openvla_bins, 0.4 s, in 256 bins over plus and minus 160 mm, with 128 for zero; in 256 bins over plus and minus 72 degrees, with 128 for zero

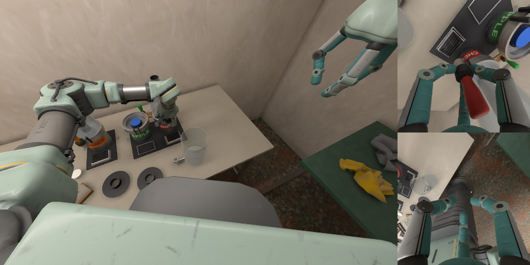R 286 -105 291, 0 59 81, 50 70 -51, 32, tips 0 -24 147, 21 12 146, -21 12 146. L -160 -68 693, -21 35 91, -97 5 -24, 30, tips 0 23 146, 20 -13 146, -19 -10 146. Base. Camera 1527, 0 -59 -81

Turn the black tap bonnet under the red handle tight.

127 128 128 128 128 128 57 128 128 128 128 128 128 128 128 128 127 129 128 128 169 184 26 128 128 128 128 128 128 128 128 128 128 128 128
